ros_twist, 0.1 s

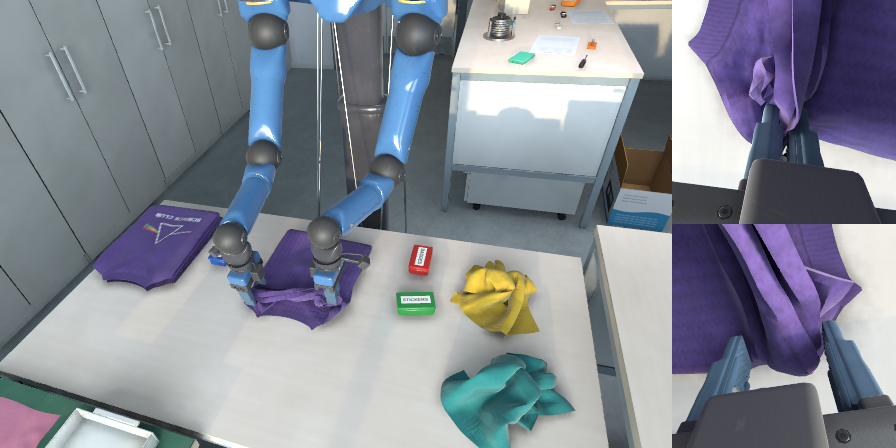R 595 -114 839, -16 0 -99, 99 0 -16, 58. L 570 102 846, -1 0 -100, -100 -1 1, 8. Base. Camera 1275 421 1713, -72 -30 -63, -32 94 -8

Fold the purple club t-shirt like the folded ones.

right_twist: {linear: {x: -0.004, y: -0.005, z: -0.037}, angular: {x: 0.00, y: 0.07, z: 0.00}}
right_gripper: {position: 0.058}
left_twist: {linear: {x: 0.000, y: 0.000, z: 0.000}, angular: {x: 0.00, y: 0.00, z: 0.00}}
left_gripper: {position: 0.005}
cmd_vel: {linear: {x: 0.000, y: 0.000}, angular: {z: 0.00}}
